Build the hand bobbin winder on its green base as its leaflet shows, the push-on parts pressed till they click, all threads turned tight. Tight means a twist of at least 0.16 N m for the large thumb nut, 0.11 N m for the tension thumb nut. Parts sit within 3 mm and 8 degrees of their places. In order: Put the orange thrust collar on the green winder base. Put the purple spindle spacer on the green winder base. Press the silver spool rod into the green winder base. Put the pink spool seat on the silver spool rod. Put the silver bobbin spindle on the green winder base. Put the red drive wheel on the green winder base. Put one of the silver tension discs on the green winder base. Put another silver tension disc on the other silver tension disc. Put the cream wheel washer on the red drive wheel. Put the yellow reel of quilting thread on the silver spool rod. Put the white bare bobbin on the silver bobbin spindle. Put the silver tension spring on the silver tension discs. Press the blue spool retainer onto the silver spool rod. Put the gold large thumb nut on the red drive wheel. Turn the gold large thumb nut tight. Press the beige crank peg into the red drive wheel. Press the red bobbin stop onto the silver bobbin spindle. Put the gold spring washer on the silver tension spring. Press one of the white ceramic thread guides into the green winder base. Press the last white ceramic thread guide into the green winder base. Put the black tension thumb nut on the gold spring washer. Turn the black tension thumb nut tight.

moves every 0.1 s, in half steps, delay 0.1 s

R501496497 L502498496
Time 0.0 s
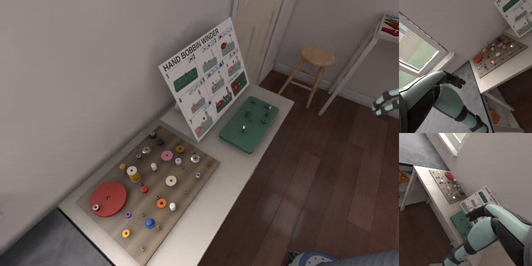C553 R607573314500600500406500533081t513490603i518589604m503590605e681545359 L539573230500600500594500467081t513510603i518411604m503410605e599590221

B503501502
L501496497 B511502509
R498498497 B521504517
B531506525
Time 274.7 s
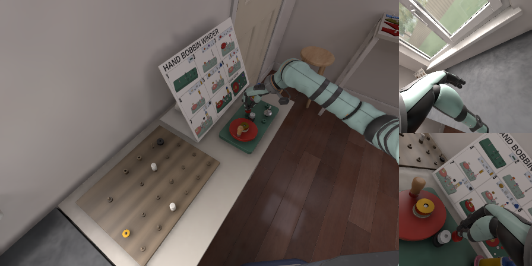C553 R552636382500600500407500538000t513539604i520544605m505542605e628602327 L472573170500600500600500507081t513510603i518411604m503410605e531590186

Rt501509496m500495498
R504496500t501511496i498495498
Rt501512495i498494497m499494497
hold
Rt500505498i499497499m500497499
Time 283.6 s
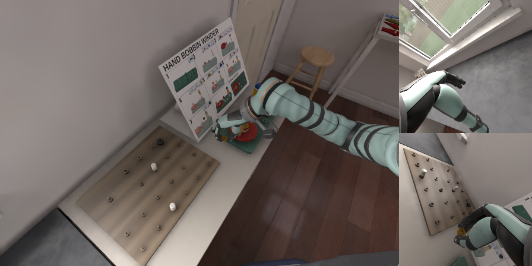C553 R526625339499600500402499517014t513526604i520552606m506553605e614610328 L472573170500600500600500507081t513510603i518411604m503410605e531590186

R576500562502524499500e551492473
R576500562502526499500e546490476
R576502562502528499500t500505499m500496499e539492475
R572502560500530500500e533494476
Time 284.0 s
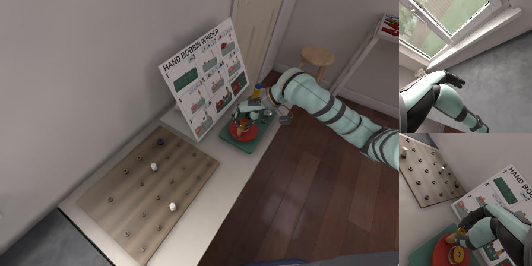C553 R542626354499600500406499535014t513526604i520552606m506553605e626608322 L472574170500600500600500507081t513510603i518411604m503410605e531590186

R571502558500530500500e527492479
R569502559502530499500e521496481
R567504556501530497500e516498484
R566506554501530497500e513500486
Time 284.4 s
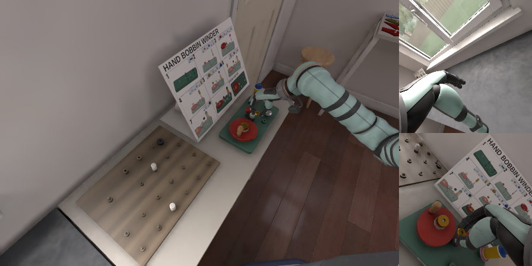C553 R557627368499600500417500556014t512525605i520551606m506553606e633607317 L472573170500600500600500507081t513510603i518411604m503410605e531590186

R563506553502530499500
R559508549502528499500
R547512537502522499500
R533514525502516499500
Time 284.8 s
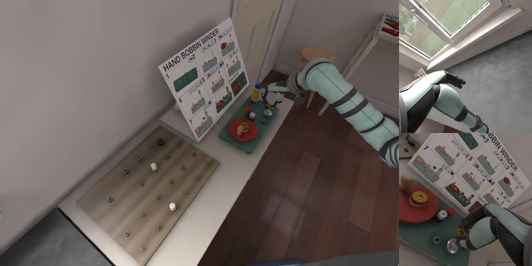C553 R570629380500600500431500572014t512525605i520551606m506553606e636607315 L472573170500600500600500507081t513510603i518411604m503410605e531590186

R516508512
hold
R502498499500502500500
hold
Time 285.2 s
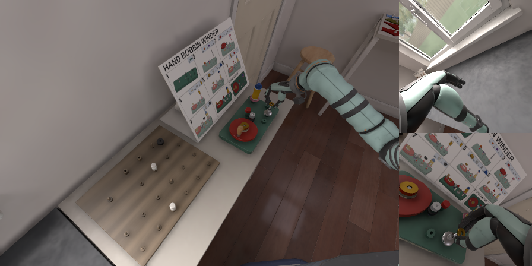C553 R573631383500600500435500576014t512525605i520551606m506553606e636607314 L472573170500600500600500507081t513510603i518411604m503410605e531590186

hold
R501498497
R501502497
R501504497
R501504497
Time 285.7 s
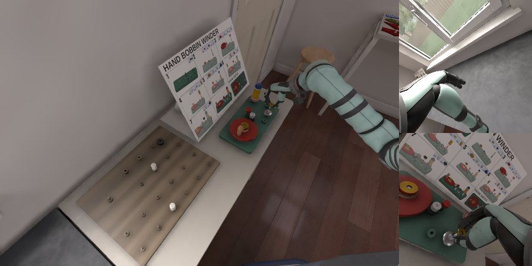C553 R573632383500600500435500576014t512525605i520551606m506553606e635608313 L472573170500600500600500507081t513510603i518411604m503410605e531590186

R501504497
R501504497
R502502499
hold
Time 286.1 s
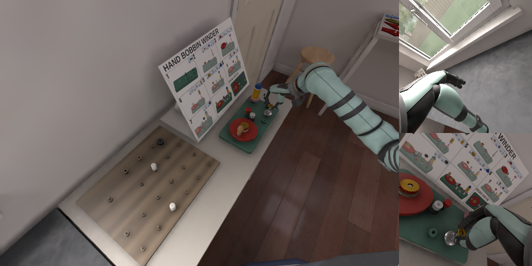C553 R573633383500600500435500576014t512525605i520551606m506553605e635608313 L472573170500600500600500507081t513510603i518411604m503410605e531590186

hold
R501504497
R501510497
R502512499
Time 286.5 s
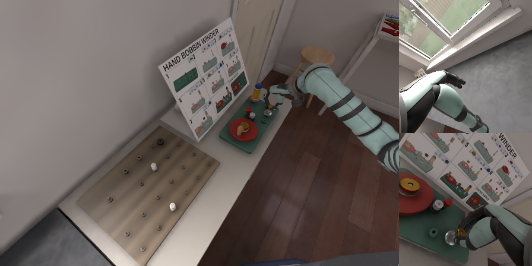C553 R572634382500600500435500576014t512525605i520551606m506552605e635609312 L472573170500600500600500507081t513510603i518411604m503410605e531590186

R502510499e491512492
R503504498
Ri500498499m499499499
Rt500504499
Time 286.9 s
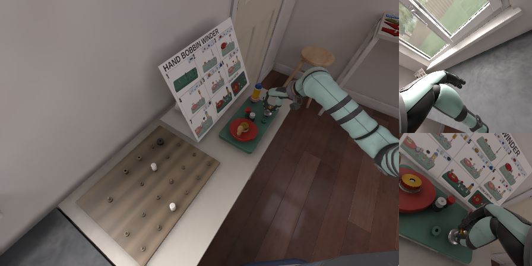C553 R573637382500600500435500576009t513528604i519549605m506550605e633611311 L472573170500600500600500507081t513510603i518411604m503410605e531590186

hold
Ri500499500
Rt500502499
Rt500501500i500499500
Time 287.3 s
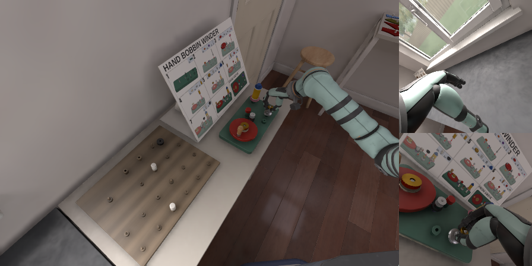C553 R573637382500600500435500576008t513529604i520548605m505550604e634611311 L472573170500600500600500507081t513510603i518411604m503410605e531590186

Rt500499500i500501500
Rt500498500i500502500m500502500
Rt500498500i500503500m500503500
Rt500497500i500503500m500503500
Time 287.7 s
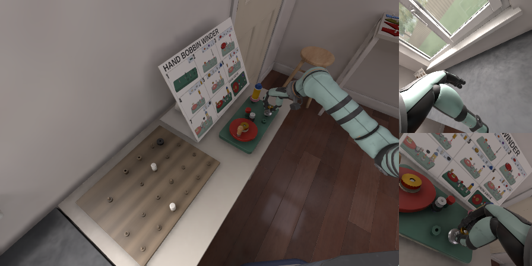C553 R573637382500600500435500576009t513528604i520549605m505550604e634611311 L472573170500600500600500507081t513510603i518411604m503410605e531590186

Rt500494500i500507500m500506500
Rt500494501i500507501m500506501
hold
Rt500497500i500503500
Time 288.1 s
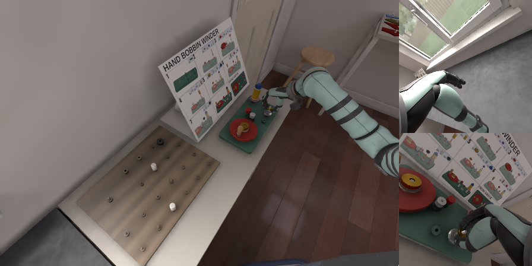C553 R573637383500600500435500576021t513523604i520556605m505557604e634611311 L472573170500600500600500507081t513510603i518411604m503410605e531590186

hold
hold
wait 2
R499488498
R494476494501498502500
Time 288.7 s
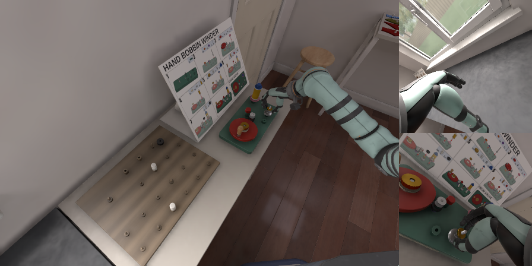C553 R573637383500600500435500576026t512520604i520559605m505558605e634611311 L472573170500600500600500507081t513510603i518411604m503410605e531590186

R477460484501496502500
R453450472500494500500
R430456460500492500500
R416468451500490500500e468504532
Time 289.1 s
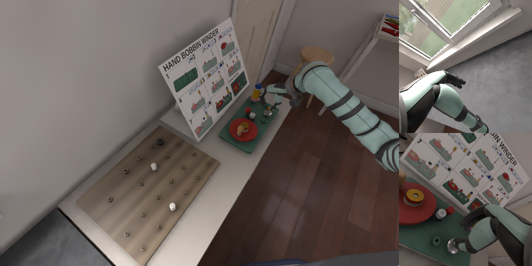C553 R567630379500600500433500574026t512520604i520559605m505558605e634608314 L472573170500600500600500507081t513510603i518411604m503410605e531590186

R411480450500488500500e458512531
R411488450500488500500e453512530
R411492450498490501500e447512528
R410494448498490501500e441514525
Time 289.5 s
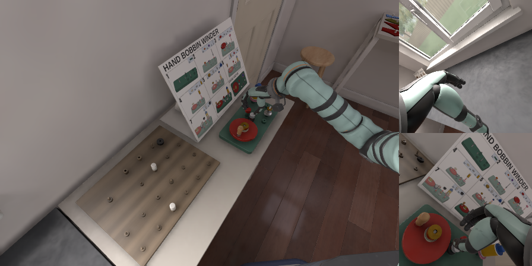C553 R547626368500600501427500568026t512520604i520559605m505558605e625610321 L472574170501600500600500507081t513510603i518411604m503410605e531590186

R412498447500488500500e435514524
R412500447501488502500e433516520
R410502448499488503500e428516516
R411504450498488501500e424514512
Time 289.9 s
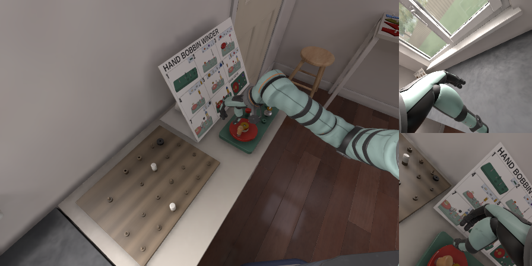C553 R527626356500600501422500562026t512520604i520559605m505558605e611613326 L472573170500600500600500507081t513510603i518411604m503410605e531590186

R414504451500490500500e422512506
R415504450501490502500
R415504450499488503500
R416504451498488501500
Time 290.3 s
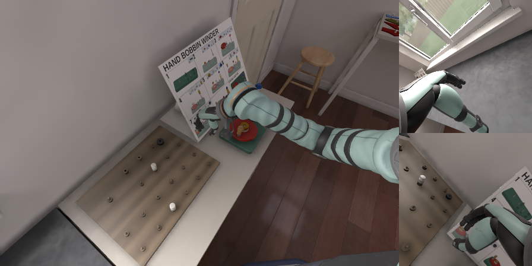C553 R507628345501600501417500556026t512520604i520559605m505558605e593616327 L472573170500600500600500507081t513510603i518411604m503410605e531590186

R420506454498490501500
R423508455499490503500
R424508454501490502500
R427508457501490502500
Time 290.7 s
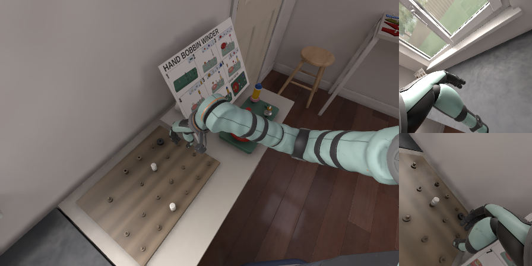C553 R489630334501600500413501549026t512520604i520559605m505558605e577616325 L472573170500600500600500507081t513510603i518411604m503410605e531590186

R429512458499492503500
R436516461499492503500
R451518471
R467518480498496501500
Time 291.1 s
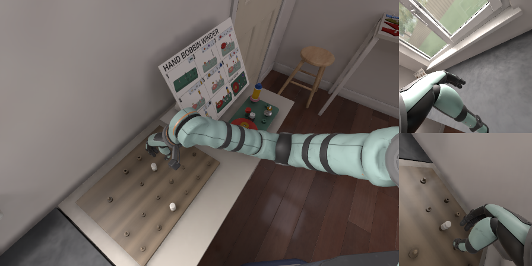C553 R473633325500600500410500543026t512520604i520559605m505558605e563616321 L472573170500600500600500507081t513510603i518411604m503410605e531590186

R487510489
R500500496501498502500
hold
hold
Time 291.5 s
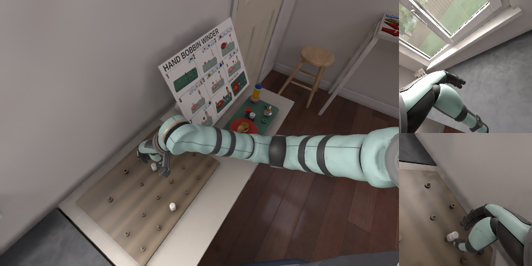C553 R468636322500600500409500541026t512520604i520559605m505558605e560615319 L472573170500600500600500507081t513510603i518411604m503410605e531590186

R502512499t500502500i500498500m500499500
R502528499t501503500i500499500
R502532499t500502500
R503526498t500503500i500499500m500499500
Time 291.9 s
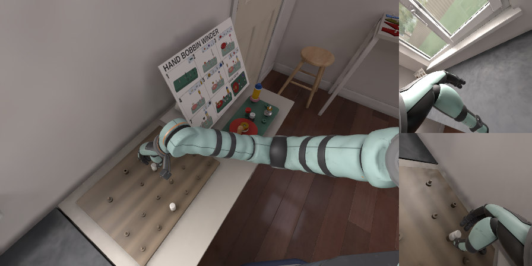C553 R468640322500600500409500541024t513521604i520558605m505558605e561616319 L472573170500600500600500507081t513510603i518411604m503410605e531590186

R502512496t501508498i500497499m500496499
Rt500499500i500500501m501500500
Ri500501501
R502496499
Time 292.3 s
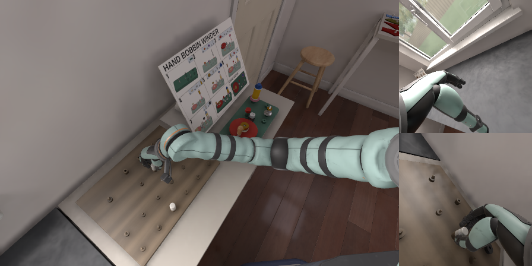C553 R468644322500600500409500541017t513526603i520556605m505556605e562617318 L472573170500600500600500507081t513510603i518411604m503410605e531590186

Rt500501501i500497500m500498501
Rt500504500i500494499m500496500
Ri500494500m500495500
Rt500505500i500495500m500495500
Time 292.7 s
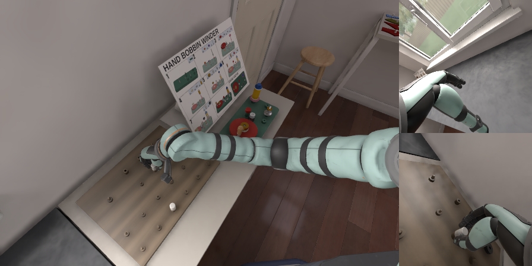C553 R468644322500600500409500541017t513525604i520553605m506554605e562617319 L472573170500600500600500507081t513510603i518411604m503410605e531590186

Ri500495500m500495500
Rt500501500m500495500
Rt500503499i500498499m500499499
Rt501508497i499497498m499498498
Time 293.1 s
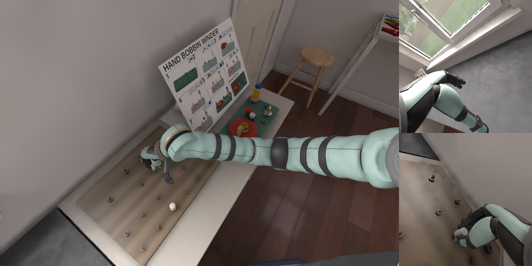C553 R468644322500600500409500541011t513526605i520549606m506550606e562617319 L472573170500600500600500507081t513510603i518411604m503410605e531590186

Rt501512496i499496498m499497497
Rt501510497
Ri499494498m500495498
hold
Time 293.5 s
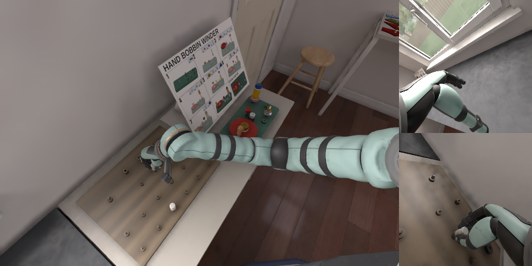C553 R468644322500600500409500541009t513528604i520550605m505550604e562617319 L472573170500600500600500507081t513510603i518411604m503410605e531590186

Rm500496499
hold
R502486499
R503472498
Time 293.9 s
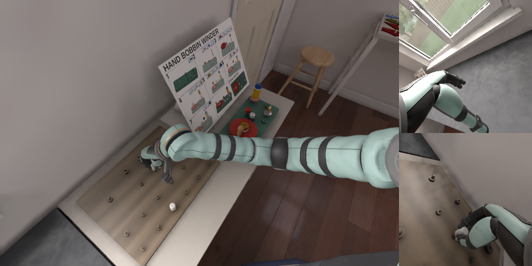C553 R468644322500600500409500541009t513528604i520550605m505550605e562617319 L472573170500600500600500507081t513510603i518411604m503410605e531590186

R506454499
R514440504500498500500
R536432518500494500500
R562432531500492500500
